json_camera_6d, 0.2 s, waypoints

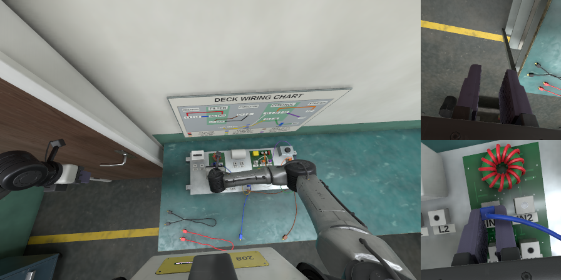R 22 149 787, -3 -19 98, 100 -6 2, 13. L -458 134 499, 0 36 93, 100 -6 2, 24. Base. Head -4 69. Camera 851, 0 -36 -93
{"right": {"position": [0.022, 0.149, 0.787], "rotation": [-0.056, -0.980, -0.191, 0.998, -0.061, 0.023], "gripper": 0.013}, "left": {"position": [-0.458, 0.134, 0.499], "rotation": [-0.066, -0.931, 0.358, 0.998, -0.062, 0.023], "gripper": 0.024}, "base": [0.000, 0.000, 0.000], "head": [-0.063, 1.201]}

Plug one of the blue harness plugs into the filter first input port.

{"right": {"position": [0.022, 0.151, 0.792], "rotation": [-0.056, -0.980, -0.192, 0.998, -0.062, 0.024], "gripper": 0.000}, "left": {"position": [-0.458, 0.133, 0.499], "rotation": [-0.066, -0.932, 0.358, 0.998, -0.062, 0.023], "gripper": 0.024}, "base": [0.000, 0.000, 0.000], "head": [-0.063, 1.201]}
